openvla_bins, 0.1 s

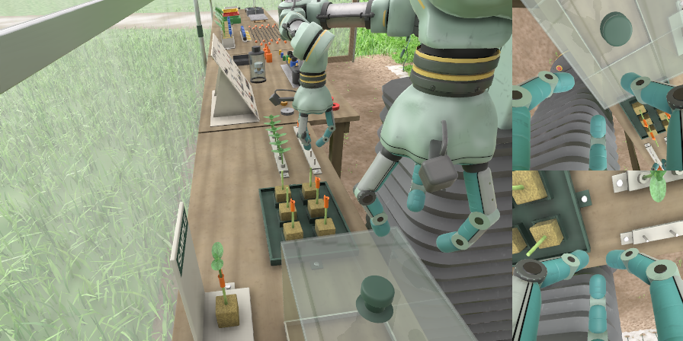R 142 -74 858, 7 84 53, 61 -46 65, 21, tips 0 -19 147, 16 9 147, -16 9 146. L 170 53 360, 7 84 54, -99 11 -4, 54, tips 0 35 147, 30 -18 147, -31 -17 147. Base. Camera 539, -7 -84 -54

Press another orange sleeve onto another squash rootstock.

129 123 144 129 140 135 38 128 128 128 128 128 128 128 128 128 128 128 128 128 128 128 98 128 128 128 128 128 128 128 128 128 128 128 128
